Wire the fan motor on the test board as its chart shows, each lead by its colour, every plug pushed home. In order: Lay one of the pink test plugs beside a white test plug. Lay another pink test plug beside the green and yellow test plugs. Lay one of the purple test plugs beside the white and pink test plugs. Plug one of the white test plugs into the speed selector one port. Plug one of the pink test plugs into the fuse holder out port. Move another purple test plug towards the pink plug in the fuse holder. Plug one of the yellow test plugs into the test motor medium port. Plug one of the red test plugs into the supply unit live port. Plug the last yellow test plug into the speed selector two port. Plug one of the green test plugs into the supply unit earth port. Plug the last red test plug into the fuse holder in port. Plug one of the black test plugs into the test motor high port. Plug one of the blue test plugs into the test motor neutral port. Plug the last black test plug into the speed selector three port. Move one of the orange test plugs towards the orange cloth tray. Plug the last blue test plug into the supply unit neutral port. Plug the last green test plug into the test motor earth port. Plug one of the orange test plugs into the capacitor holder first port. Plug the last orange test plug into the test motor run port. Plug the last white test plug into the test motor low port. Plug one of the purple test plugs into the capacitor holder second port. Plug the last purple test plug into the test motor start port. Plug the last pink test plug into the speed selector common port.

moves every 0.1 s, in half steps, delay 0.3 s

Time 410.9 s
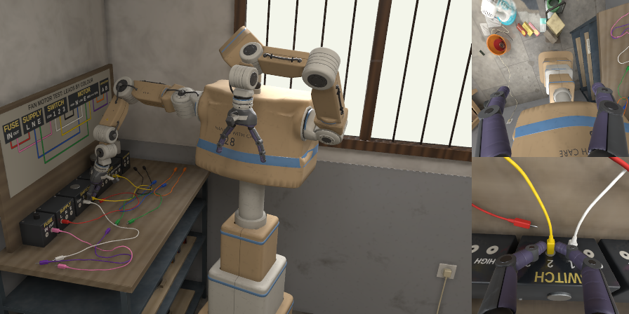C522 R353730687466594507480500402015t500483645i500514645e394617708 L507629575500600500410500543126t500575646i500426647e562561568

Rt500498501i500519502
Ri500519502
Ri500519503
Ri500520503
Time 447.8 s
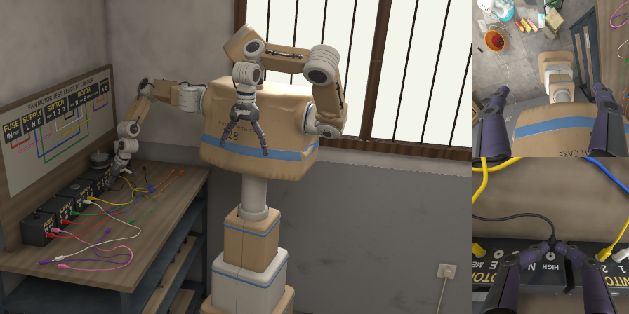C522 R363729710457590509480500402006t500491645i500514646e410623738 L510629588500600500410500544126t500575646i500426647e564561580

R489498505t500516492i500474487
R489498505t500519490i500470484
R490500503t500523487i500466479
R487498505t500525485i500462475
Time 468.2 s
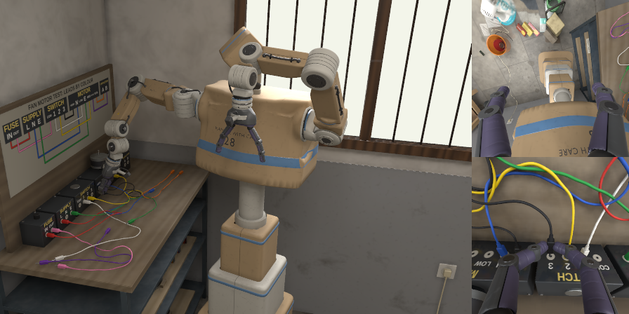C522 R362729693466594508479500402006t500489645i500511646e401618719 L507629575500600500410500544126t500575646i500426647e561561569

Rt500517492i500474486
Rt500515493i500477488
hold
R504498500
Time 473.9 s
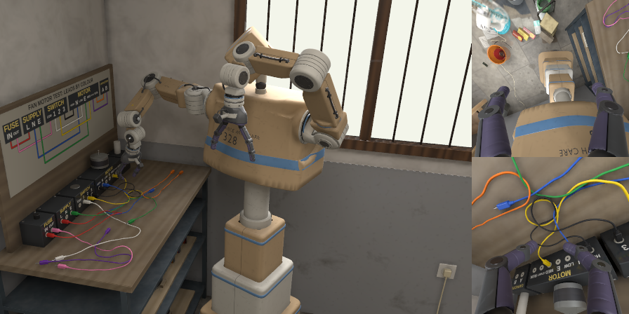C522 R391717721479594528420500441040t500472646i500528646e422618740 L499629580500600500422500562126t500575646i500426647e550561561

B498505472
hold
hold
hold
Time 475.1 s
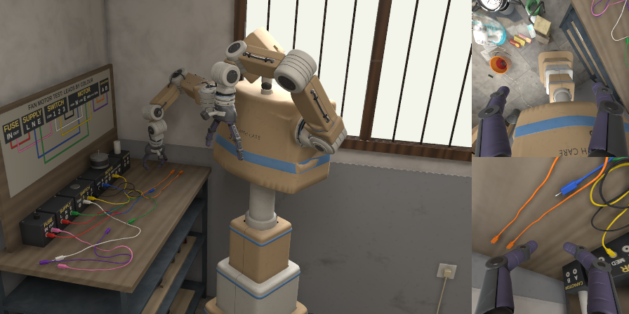C522 R412718748488594532406500466040t500472646i500528646e446616755 L494629583500600500431500572126t500575646i500426647e542561558

R547506591496556501500
R545510590496554501500
R532522564496540501500
R519532536499524502500
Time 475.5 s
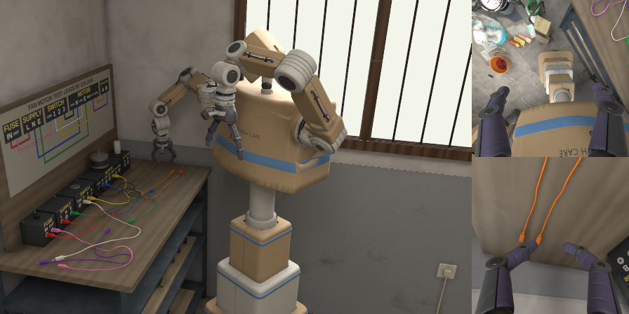C522 R422720769502595531400500508040t500472646i500528646e456615760 L494629583500600500431500572126t500575646i500426647e542561558

R508522517500510502500
hold
hold
hold
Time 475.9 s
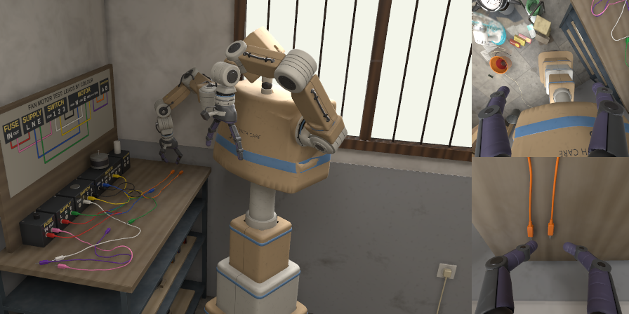C522 R426726779508596528404500528040t500472646i500528646e457618760 L494629584500600500431500572126t500575646i500426647e542561558

hold
hold
R504518499500500498500t500505500i500495500
R504538499
R500542500500502500500t500505500
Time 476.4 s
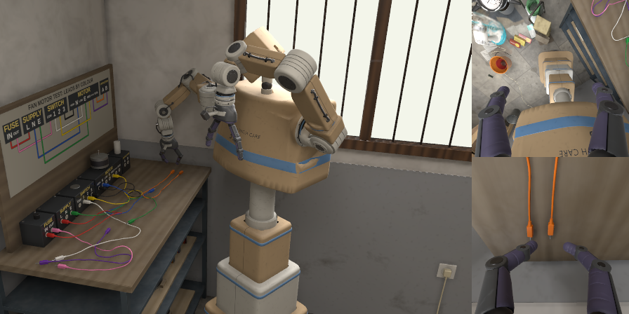C522 R426726779508596528404500528040t500472646i500528646e457618760 L494629583500600500431500572126t500575646i500426647e542561558

R500540500t500505500i500495500
R502530501t500505500e495532495
R504520499t500505500i500496500e508534500
R506510499t500505500i500495500e506524501
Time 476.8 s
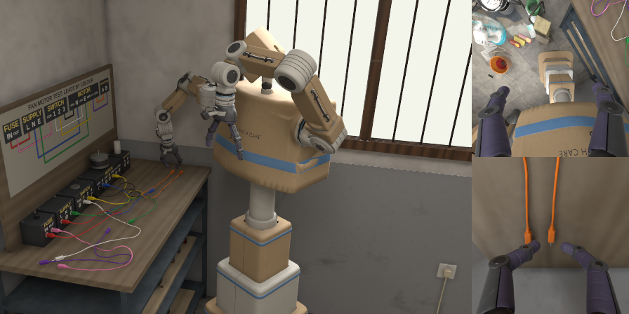C522 R426734779509596528404501529030t500477646i500523646e452623758 L494629583500600500431500572126t500575646i500426647e542561558

Rt500505500
Rt500505500i500496500
Rt500505500i500496500
Rt500505500i500496500
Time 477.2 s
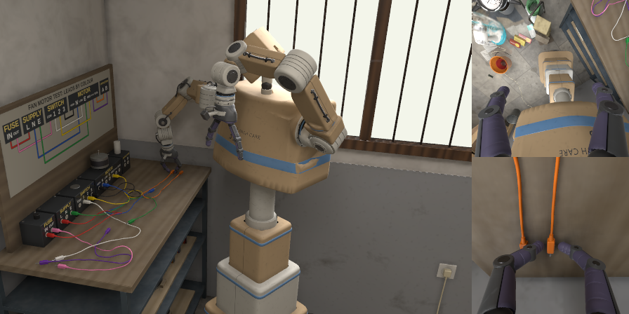C522 R426738779509596528404501529019t500483646i500519646e453627758 L494629583500600500431500572126t500575646i500426647e543561558

Rt500505500i500496500
Rt500506500i500495500
Rt500502499i500499500
R498498500t500514493i500481491
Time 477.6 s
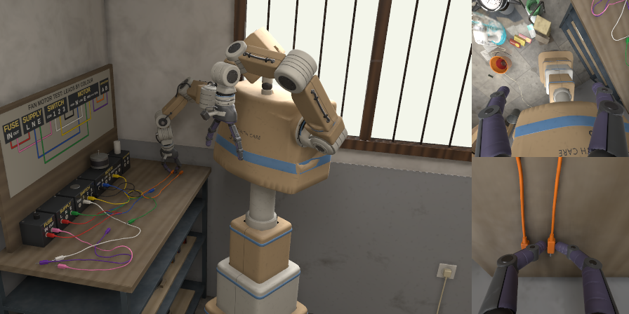C522 R427738778510596528404501529011t500487646i500514646e453627758 L494629583500600500431500572126t500575646i500426647e542561558

R502476500501500504500t500526484i500464477
R510446498t500529482i500460472
R518416491500506502500t500524486i500464477
R524396488500514502500t500526484i500461473
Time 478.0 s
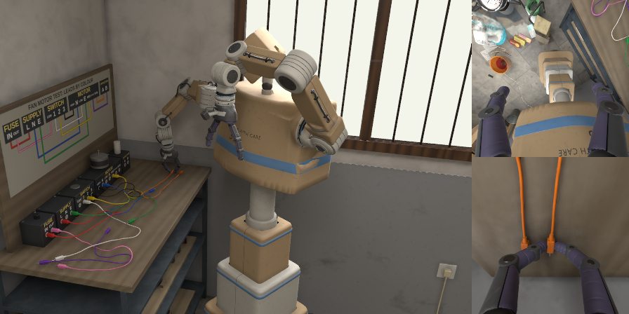C522 R426738778509596528404501529007t500489646i500512646e454626759 L494629584500600500431500572126t500575646i500426647e542561558

R529392485500518502500t500529481i500457468
R536396481500520500500t500531480i500456466e536434504
R553412473500522498500e530424497
R571434462500522498500e535428493
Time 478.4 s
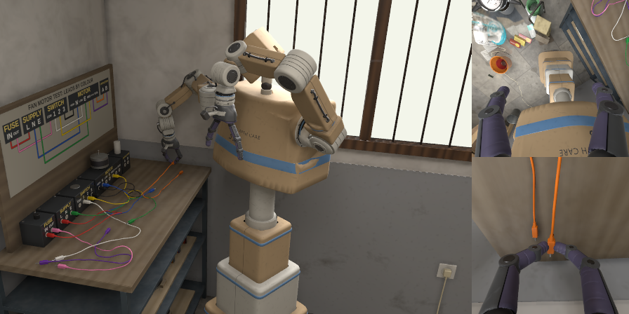C522 R430719777509596527407499535005t500490645i500512646e465614762 L494629583500600500431500572126t500575646i500426647e543561558

R580482456500520500500e525458494
R580530456500520500500e515498501
R566570465500522498500e500538508
R546590477498522499500
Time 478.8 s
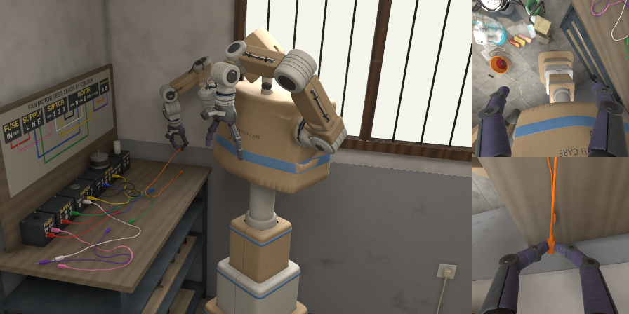C522 R442703770513596526413498549005t500491645i500512646e472600761 L494629583500600500431500572126t500575646i500426647e542561558

R531598484498518500500e485574508
R524598488500516500500e483580504
R516584490e484570500
R511560493e495556497
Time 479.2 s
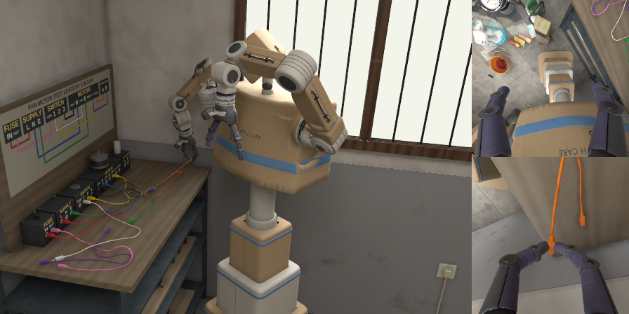C522 R454720763518596523422499563005t500491645i500512646e471612763 L494629584500600500431500572126t500575646i500426647e542561558

R507534496e508540498
R504516499e512526499
R504506501t500528483i500458469
Rt500522488i500464477
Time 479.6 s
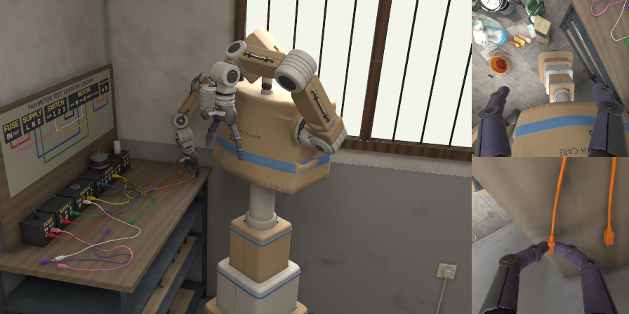C522 R457737761519596523425499567005t500491645i500512646e469625763 L494629583500600500431500572126t500575646i500426647e543561558

Rt500525485i500461473
Rt500528483i500457468
R502498500t500530481i500455466
R499476488498498500500
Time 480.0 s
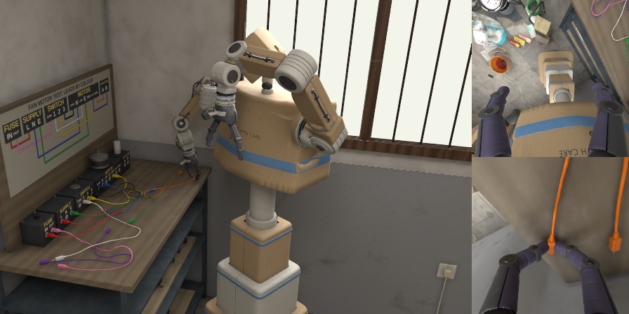C522 R457738761519596522425499567005t500491644i500512646e470627763 L494629583500600500431500572126t500575646i500426647e542561558

R497452470496492501500
R494442442493476504500t500527484i500459470
R487444415489460507500t500530481i500455465
R483464397487452507500
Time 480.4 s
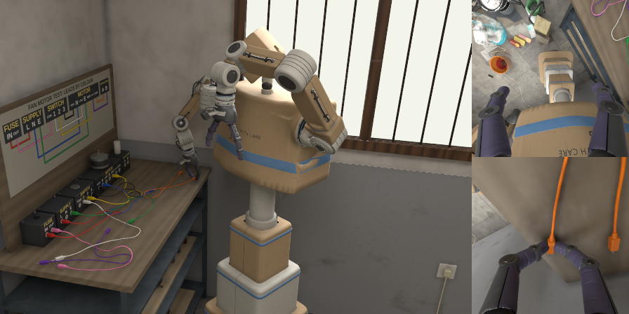C522 R456735759518596522425500566005t500491645i500512646e470623763 L494629584500600500431500572126t500575646i500426647e542561558

R481488387485450508500e457518492
R480512392485452506500e443538485
R479528404484456504500t500525486i500460473e408520471
R483528440490472502500t500520490i500467480e372478449
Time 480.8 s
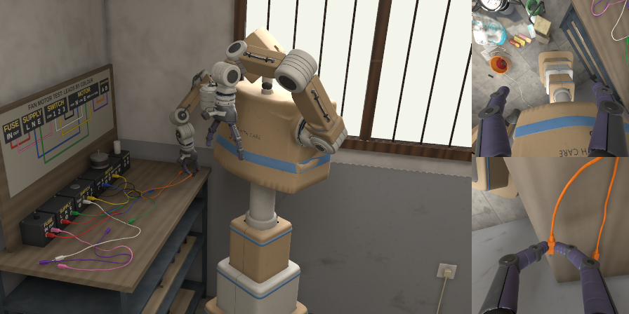C522 R453727740508598518408500540005t500491645i500512645e465621762 L494629583500600500431500572126t500575646i500426647e542561558

R497528464494488501500t500521489i500466478e378474439
R504528474496496499500t500525486i500462474e417498446
R504524483498496500500t500528483i500459470e447510461
R504518491498498500500t500527484i500460471
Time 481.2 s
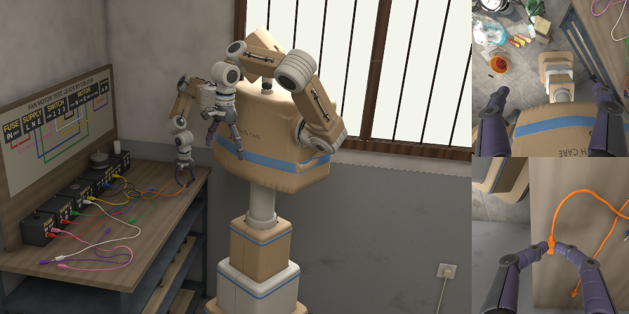C522 R448732723501599511401500514006t500490645i500512646e440621752 L494629584500600500431500572126t500575646i500426647e542561558

R503512497t500521489i500467479
Rt500515493i500474486
Ri500475487
Rt500519491i500470483
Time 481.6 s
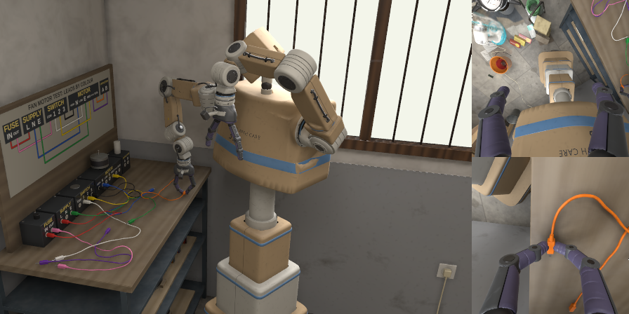C522 R448738720501599510401500513005t500490645i500512645e432623745 L494629583500600500431500572126t500575646i500426647e543561558

Rt500522488i500466479
Rt500527484i500461472
Rt500530481i500457468
Rt500531480i500456466e495500497
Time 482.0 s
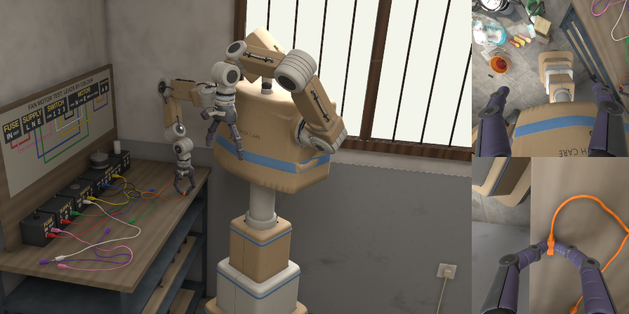C522 R448738720501600510401500513006t500489645i500512645e432623745 L494629583500600500431500572126t500575646i500426647e542561558

R500498502e492498494
Re492498494
hold
hold
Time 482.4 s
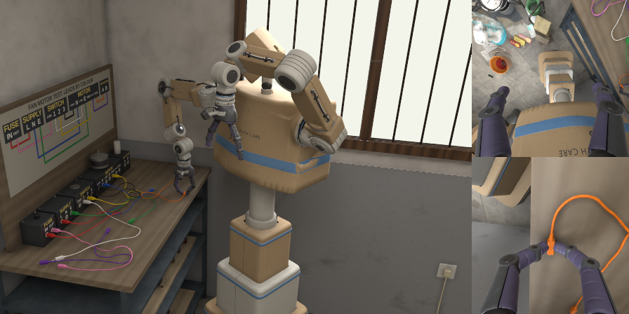C522 R448738720501600510401500513005t500490645i500511645e431623745 L494629583500600500431500572126t500575646i500426647e542561558

Re498502500
Re498500499
Re496500499
Re498500499
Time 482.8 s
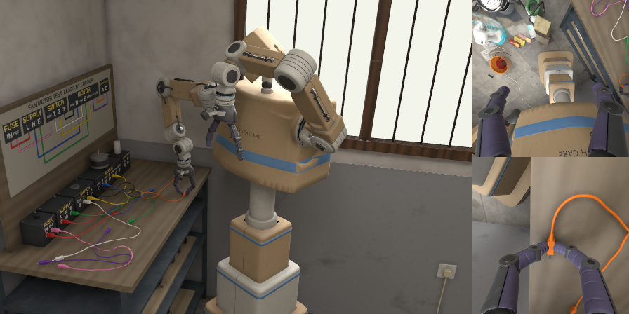C522 R448738720501600510401500513005t500490645i500511645e430623744 L494629583500600500431500572126t500575646i500426647e542561558

Re498502500
Re500502498
Re500500498
Re500500498
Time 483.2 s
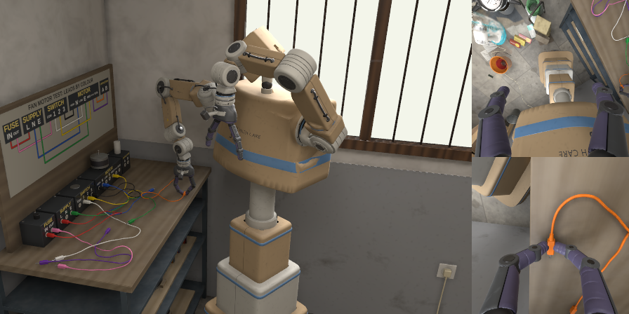C522 R448738720501600510401500513005t500490645i500511645e430623744 L494629583500600500431500572126t500575646i500426647e542561558

Re498502500
Re500502498
Re500500498
Re500500498
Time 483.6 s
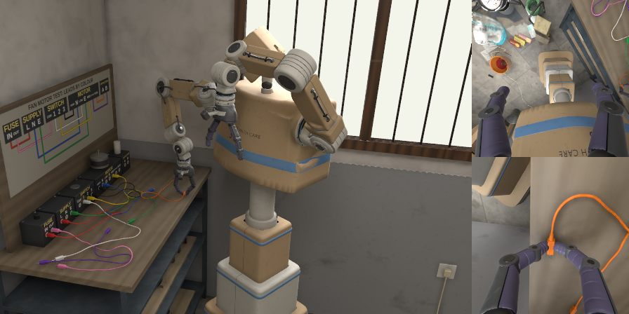C522 R448738720501600510401500513005t500490645i500511645e430623744 L494629583500600500431500572126t500575646i500426647e542561558

Rt500528483i500459470e500502500
Rt500513494i500479490e500502500
R502498500t500499500i500500501e500500500
Rt500498500i500502500e482496484
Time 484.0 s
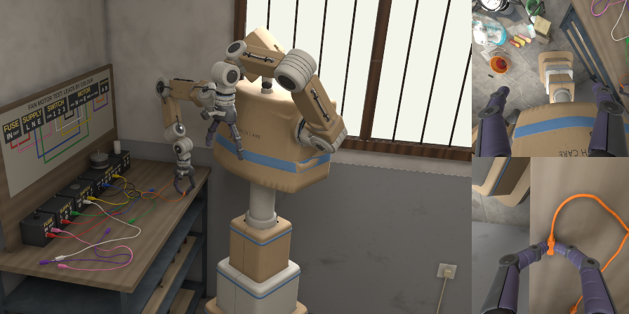C522 R448738720501600510401500513005t500490645i500511645e430622744 L494629583500600500431500572126t500575646i500426647e542561558

Rt500496500i500504500
Rt500487500i500513500
Rt500483500i500516500
Rt500488500i500511500
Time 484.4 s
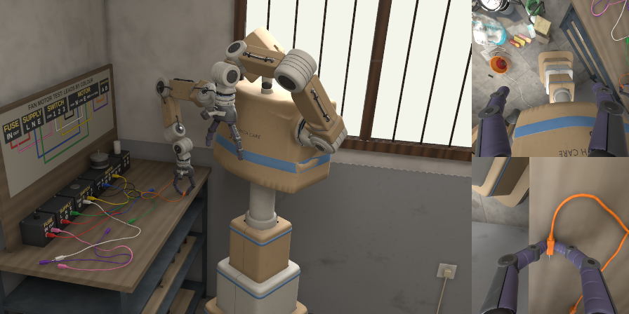C522 R448738720501599510401500513010t500487646i500514646e429622743 L494629583500600500431500572126t500575646i500426647e542561558

Ri500505500
hold
Ri500500501
hold
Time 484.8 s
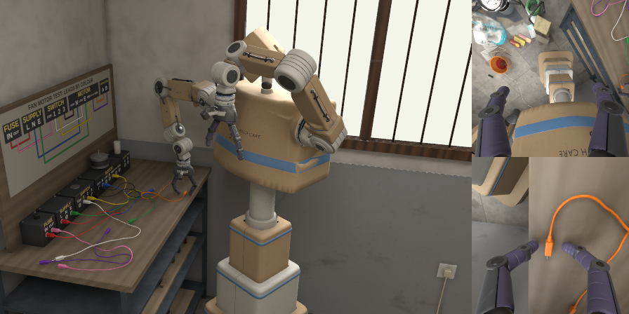C522 R448738720502599510401500513040t500471646i500527646e428622742 L494629583500600500431500572126t500575646i500426647e542561558

R502496501
R504482501i500501500
R504462501
R502438500e477434475
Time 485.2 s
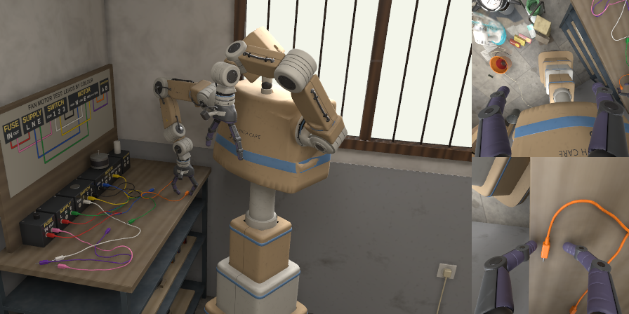C522 R448738720501600510401500513040t500471646i500527647e428622742 L494629583500600500431500572126t500575646i500426647e542561558

R502420500
R504426499
R502440501e477432446
R502462501e469454440
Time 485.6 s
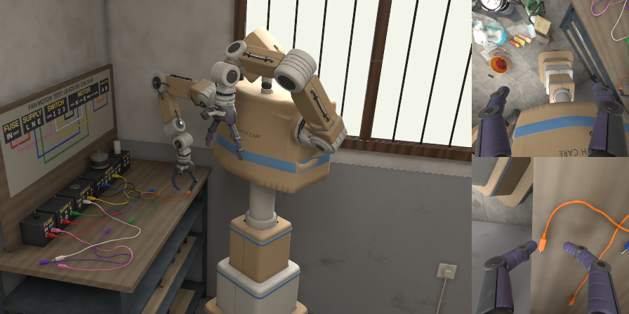C522 R448728720501600510401500513041t500471646i500528647e424609737 L494629584500600500431500572126t500575646i500426647e542561558

Re478484462
R502496500
hold
hold
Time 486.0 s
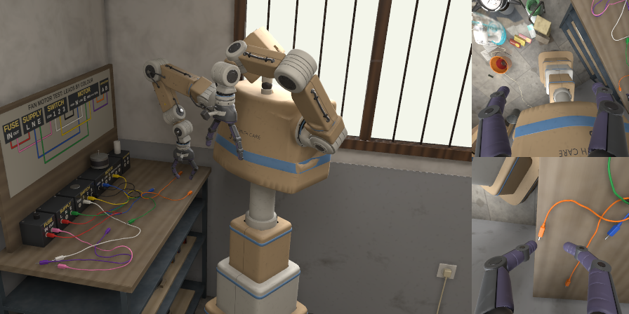C522 R448718720501599510401500513041t500471646i500528647e419599727 L494629583500600500431500572126t500575646i500426647e542561558

hold
hold
hold
B501498509
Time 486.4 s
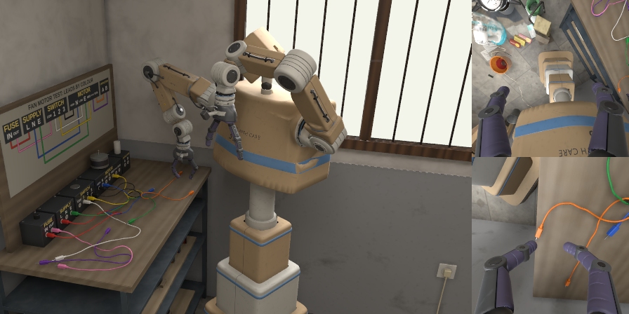C522 R448718720501600510401500513041t500471646i500528647e419599727 L494629584500600500431500572126t500575646i500426647e542561558

B502496525
B503493541
B505490553
B506489561
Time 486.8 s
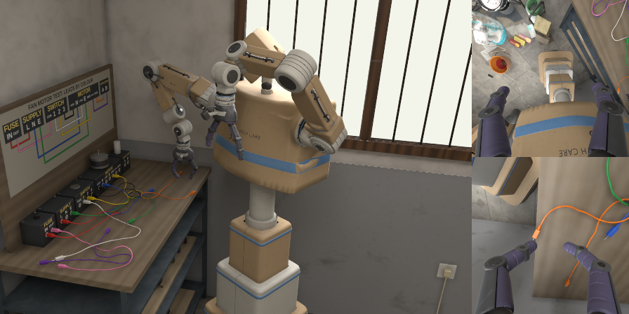C522 R446718718501600510401500511041t500471646i500528647e415599723 L495629583500600500429500571126t500575646i500426647e544561559

B506489565
B506489563
B505491554
B504492543
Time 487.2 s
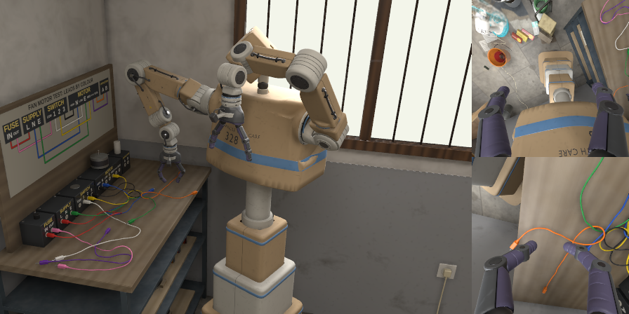C522 R430718704500600510400500494041t500471646i500528647e398599702 L500629579500600500418500558126t500575646i500426647e555561564

B503495528
hold
hold
hold
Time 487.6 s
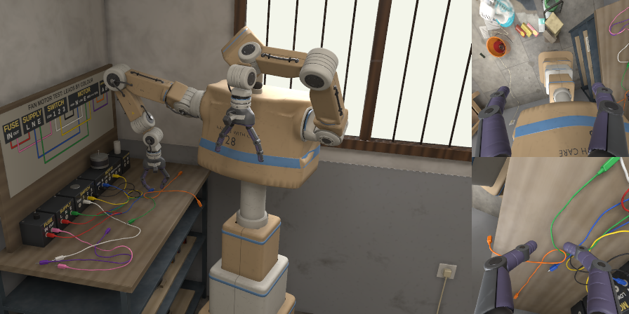C522 R418718689498600510402500479041t500471646i500528647e388599685 L507629576500600500411500545126t500575646i500426647e561561569

hold
hold
hold
hold
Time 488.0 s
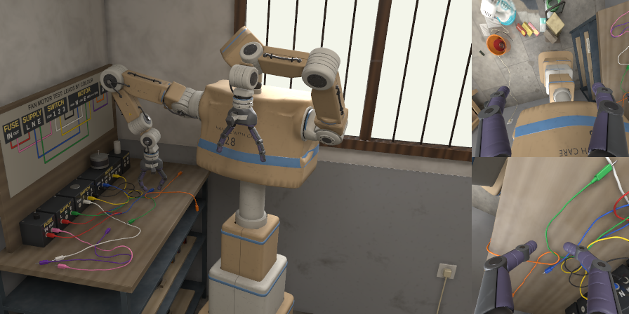C522 R417718688498600510402500478041t500471646i500528647e388599685 L507629576500600500410500544126t500575646i500426647e561561569

hold
hold
hold
R500496502
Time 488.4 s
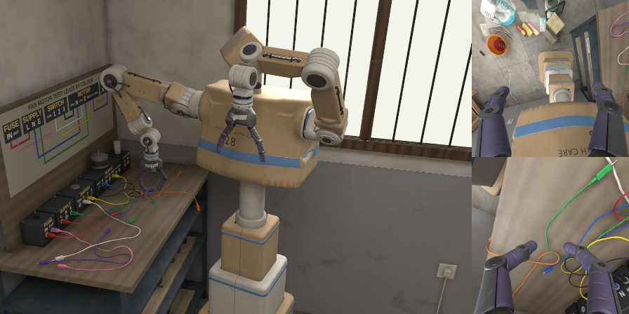C522 R417718688498600510402500478041t500471646i500528647e388599685 L507629576500600500410500544126t500575646i500426647e561561569

R494496503500500502500
R485496506502500504500e503492506
R477494510503498506500e505488511
R469490511503498508500e507482511
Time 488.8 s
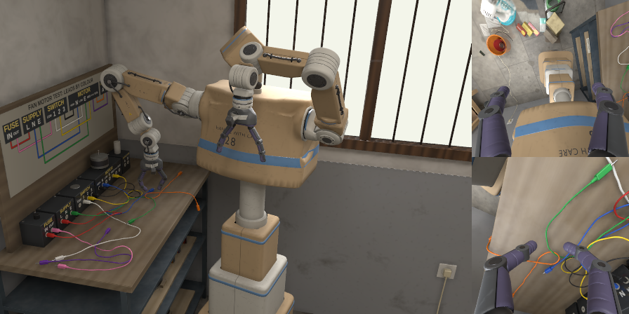C522 R417718689498600510402500478041t500471646i500528647e388598685 L507629576500600500410500544126t500575646i500426647e561561569

R462488514503500510500e510480515
R456486519505502513500e512478521
R449482525507502513500e515478526
R447480528507502513500e517476530
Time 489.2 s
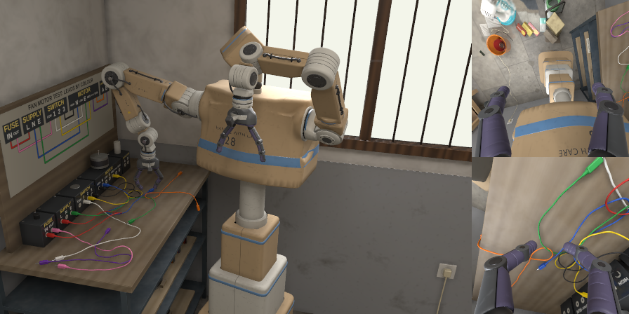C522 R410716690493599511403495477041t500471646i500528647e390595688 L507629576500600500410500544126t500575646i500426647e561561569

R446478532506506515500e520480534
R445476538508508515500e524480541
R449474543508510515500e525484545
R457474548507514513500e527488547
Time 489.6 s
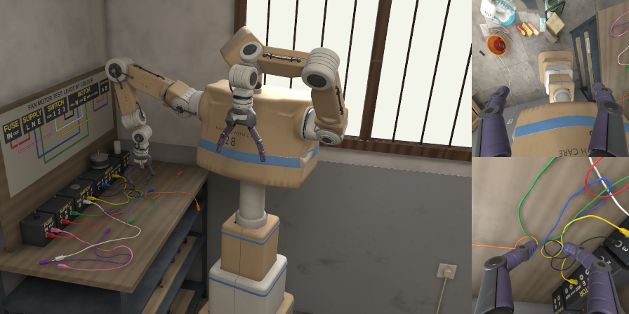C522 R398713696484597516403487479041t500471646i500528647e393590694 L507629576500600500410500544126t500575646i500426647e561561568

R462478550507518511500e529494551
R470480555507520509500e532504556
R482484556505520507500e534510556
R494492554504522504500e534518556
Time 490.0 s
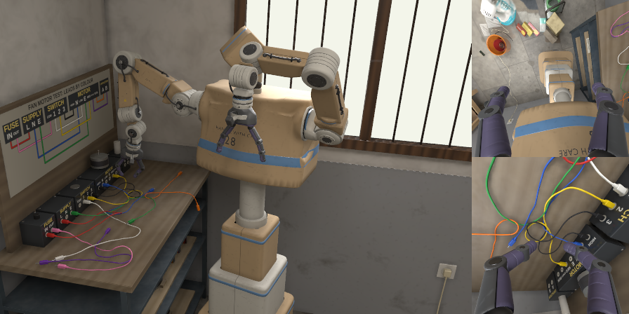C522 R387708706476594523403479487041t500471646i500528647e400587705 L507629576500600500410500544126t500575646i500426647e561561568

R506500551502524502500e532526554
R515506548502526498500e532536556
R523512543500528496500e531540552
R530518536499528494500e529544545
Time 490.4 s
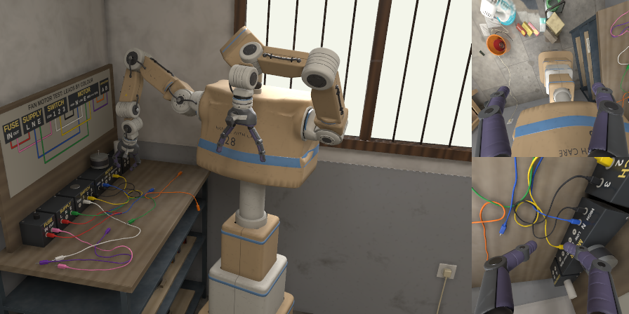C522 R383706718477593530403475502041t500471646i500528647e408590718 L507629576500600500410500544126t500575646i500426647e561561569

R535524530497528494500e528548539
R538528520497526492500e524552535
R543530513495524489500e521554528
R544530505495522487500e518550522
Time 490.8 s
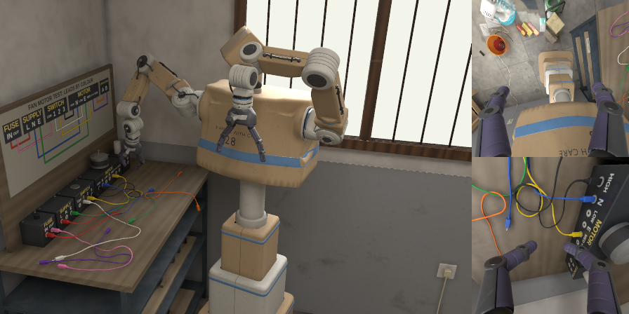C522 R389710727487594533405479523041t500471646i500528647e415599729 L507629576500600500410500544126t500575646i500426647e561561568

R545532497495518487500e514556518
R541530492495516487500e513550513
R537526490495514489500e511542509
R534522488495510489500e508534505
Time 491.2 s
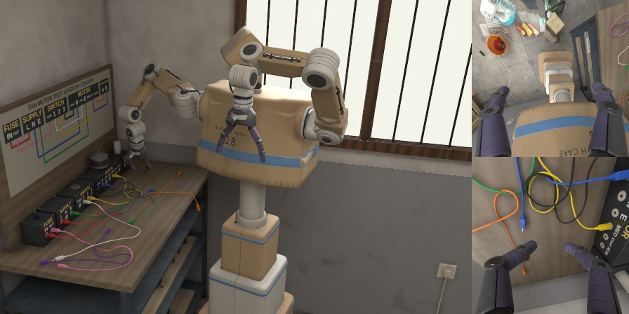C522 R398718729500595531409487540041t500471646i500528647e420611734 L507629576500600500410500544126t500575646i500426647e561561568

R529516489495508491500e508528503
R523512490497508494500e506526503
R517508492498504496500e502520500
R511504495498502496500e500512500
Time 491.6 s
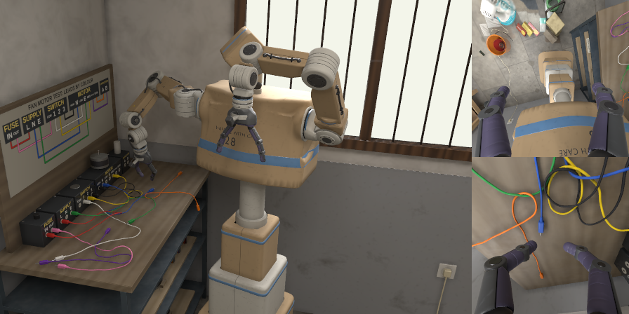C522 R406724726511596527413497548041t500471646i500528647e422619736 L507629576500600500410500544126t500575646i500426647e561561568

hold
hold
hold
hold
